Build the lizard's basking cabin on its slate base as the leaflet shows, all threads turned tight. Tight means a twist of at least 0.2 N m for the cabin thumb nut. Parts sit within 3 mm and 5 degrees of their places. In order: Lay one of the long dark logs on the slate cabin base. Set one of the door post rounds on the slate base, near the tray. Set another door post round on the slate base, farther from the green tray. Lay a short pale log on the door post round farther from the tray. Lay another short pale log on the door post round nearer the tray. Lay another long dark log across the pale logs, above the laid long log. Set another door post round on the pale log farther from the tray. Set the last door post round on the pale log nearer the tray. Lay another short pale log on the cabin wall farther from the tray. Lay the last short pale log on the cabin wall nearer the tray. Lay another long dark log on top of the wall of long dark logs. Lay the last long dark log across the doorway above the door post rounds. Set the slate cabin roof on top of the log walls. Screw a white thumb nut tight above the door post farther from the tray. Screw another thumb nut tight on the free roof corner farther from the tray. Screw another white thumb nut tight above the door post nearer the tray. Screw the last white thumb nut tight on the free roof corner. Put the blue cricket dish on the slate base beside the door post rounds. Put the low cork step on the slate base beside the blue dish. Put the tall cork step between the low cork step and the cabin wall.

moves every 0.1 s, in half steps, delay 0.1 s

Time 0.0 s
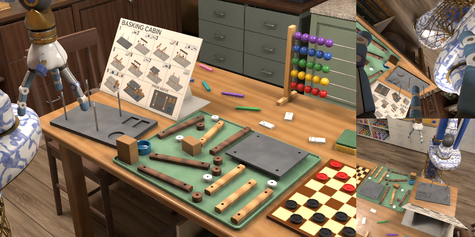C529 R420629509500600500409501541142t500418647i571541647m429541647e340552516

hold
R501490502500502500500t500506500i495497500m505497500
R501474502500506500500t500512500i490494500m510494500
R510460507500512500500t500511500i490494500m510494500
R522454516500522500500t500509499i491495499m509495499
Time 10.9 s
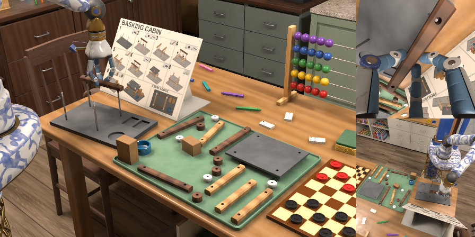C529 R423679646499600494556506582020t500475647i512509645m488508645e357580621

R500500500
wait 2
R500504500
R500508500503498500500
R500510500
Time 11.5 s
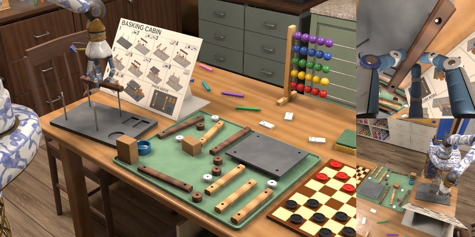C529 R423679646499600494556505582020t500475647i512509645m488508645e357580621

R500508500501500502500
R500508500
R500508500
hold
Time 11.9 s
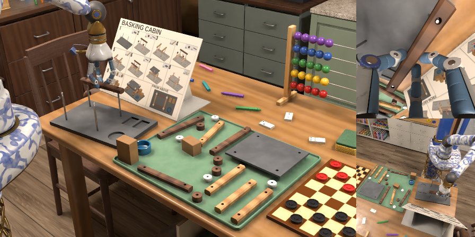C529 R423681646498600495556505583020t500475647i512509645m488508645e358580621

hold
R500498500
R499492498
hold
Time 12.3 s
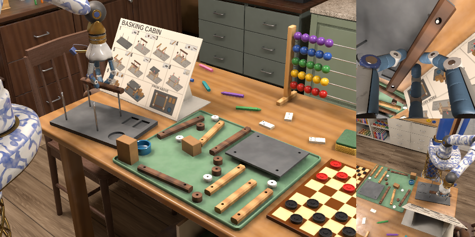C529 R423681646498600495556505583020t500475647i512509645m488508645e358580621

R500496500
hold
hold
hold
R502500499498500501500
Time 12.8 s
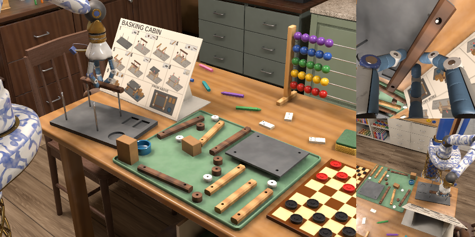C529 R423680646498600495556505583020t500475647i512509645m488508645e358580621

R502502499
R500504500
R498504501e494506505
R500504500i500494498
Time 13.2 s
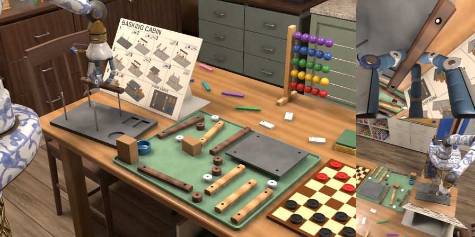C529 R423681646498600495556506583020t500475647i512509645m488508645e358580621

R500506500
R502506499
hold
hold
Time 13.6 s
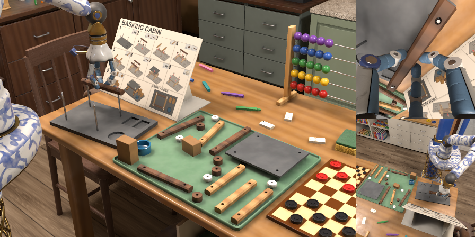C529 R423682646498600494556506583020t500475647i512508645m488508645e358582622

hold
R500522500
R500546500
R500566500
R500574500e511540522
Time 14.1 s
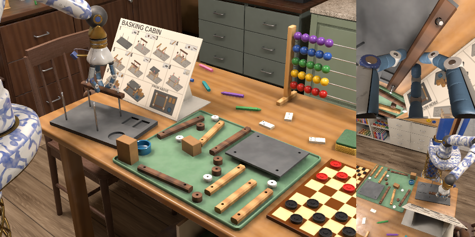C529 R423687646498600494556506583020t500475647i512508645m488508645e359584623

R500572500e508542521
R500560500
R499540498
R500526500t500506498i500496500m500497500
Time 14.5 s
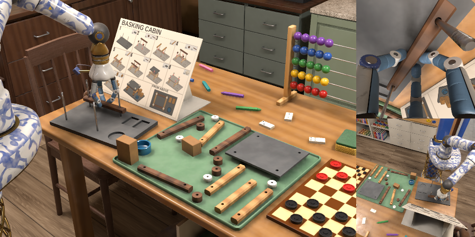C529 R423701646497600494556506583020t500475647i512508645m488508645e362592627

R500512500t500502499i500499500m500499500
Rt500499500i501500500m499500500
Rt500499500i501501500m498501500
Rt500499500i502501500
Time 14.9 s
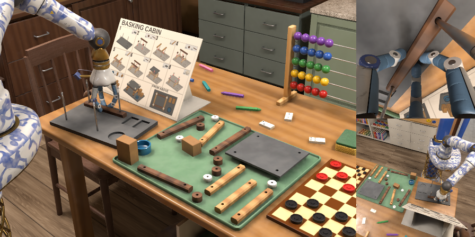C529 R423705646498600494556506583022t500473647i513509645m488509645e363594628

Rt500498500i503501500m497501500
Rt500495499i507503500m493503500
Rt500494500i510505501m489505501
Rt500498500i509504501
Rt500501500i507503501m493503501
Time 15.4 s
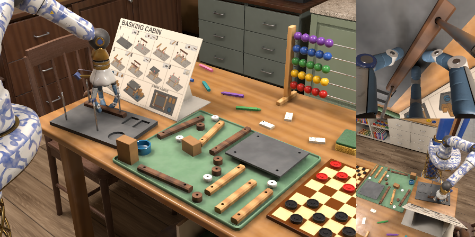C529 R423705646498600494556506583035t500468647i519512645m481512646e363594628

Rt500503500
hold
hold
R500482500
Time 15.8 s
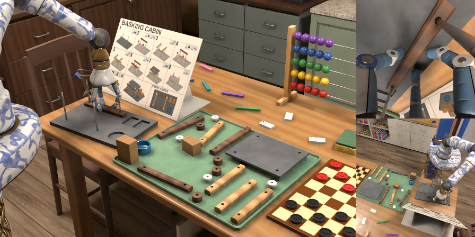C529 R423705646498600494556506583043t500470647i525515646m474515646e363594628

R500462500t500503500i499499501m502499500
R499440498500498500500t500503499i498499500m503498499
R499422498500496500500t500506498i493496498m507496498e480458480
R504404495500492500500t500501500i499499500m501500500e480450473
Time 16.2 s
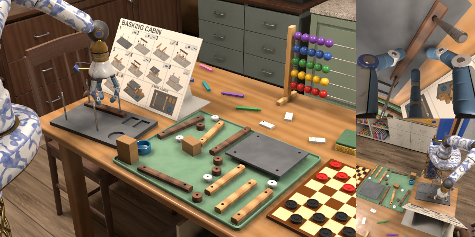C529 R423695646498600495555505583039t500473646i524514646m476514646e361589626

R508396487500488500500t500503499i496498499m503498499e485444466
R523404463500486500500t500498501i502501501m498501501e499442461
R537422443500486500500e514448462
R552458422500486500500e532462469
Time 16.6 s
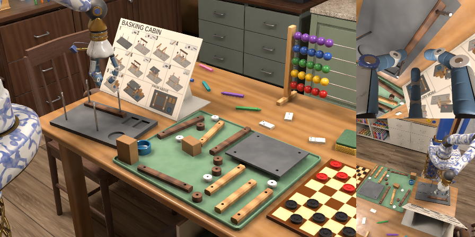C529 R426675641499600496548504588035t500475646i522513646m478512646e359577619

R559490412500484500500e545476477
R561512408500482500500e554486482
R561522408502482499500e561492485
R563526406502484499500e565498484
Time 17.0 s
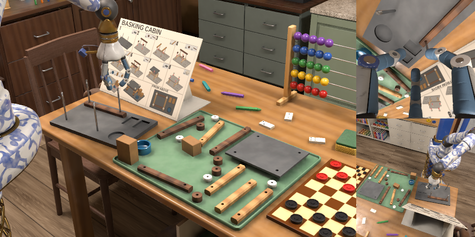C529 R439673623499600497537503593037t500473647i523513646m477513646e367571613

R563526406502484499500
R561526408500484500500
R561524408502482499500
R563526406500484497500e574512475
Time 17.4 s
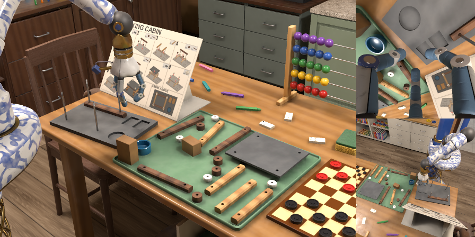C529 R452679603499600498525502597037t500473647i523513646m477513646e383571609

R561526408500484497500e574516472
R561526408502484499500e575520467
R561524408502486499500
R555522417500490500500
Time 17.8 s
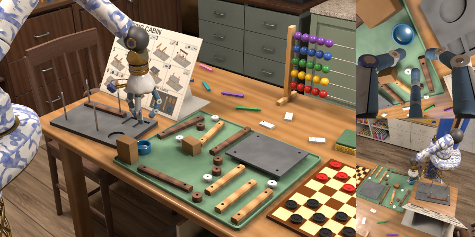C529 R465685584500600500514500599037t500473647i523513646m477513646e399574602

R548520430500492500500
R536516444500492497500
R526510461
R512504479
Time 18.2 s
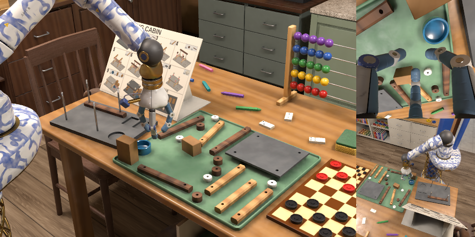C529 R474689570500600500507500600037t500473647i523513646m477513646e412579595

R504502492500500500500
R500500500
hold
hold
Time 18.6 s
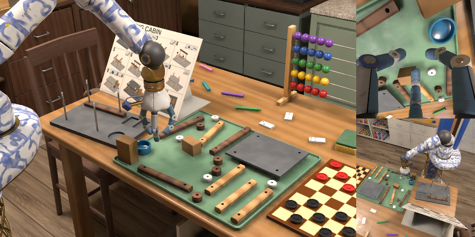C529 R475689568500600500507500600037t500473647i523513646m477513646e414579593

hold
B500498500
B499491500
B498482500
R503500498 B497473500
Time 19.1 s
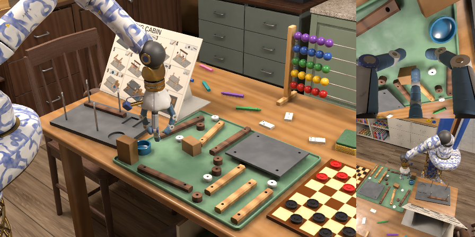C529 R476689568501600500507500600037t500473647i523513646m477513646e415579592

B496465500
B495459500
B495455501
B495452501
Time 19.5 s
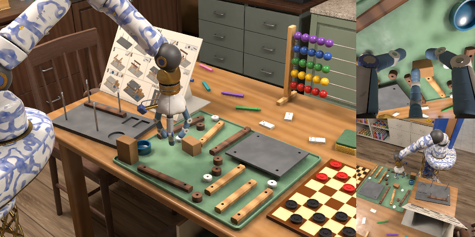C529 R489689560500600500507500600037t500473647i523513646m477513646e427579585

B495450500
B495453500
B495457500
B496463500
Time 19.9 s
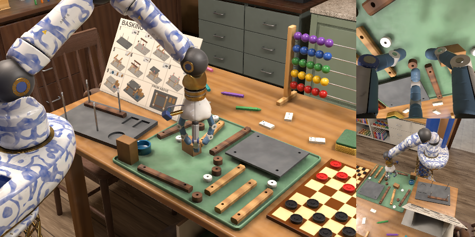C529 R506689550500600500507500600037t500473647i523513646m477513646e444579575

B497470500
B498477500
B498488500
hold
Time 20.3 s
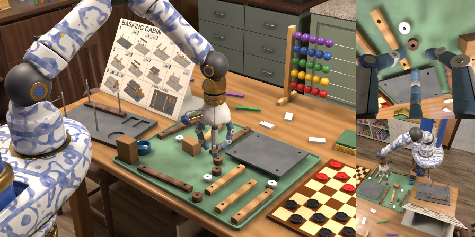C529 R518689544500600500507500600037t500473647i523513646m477513646e456579568

hold
hold
hold
hold
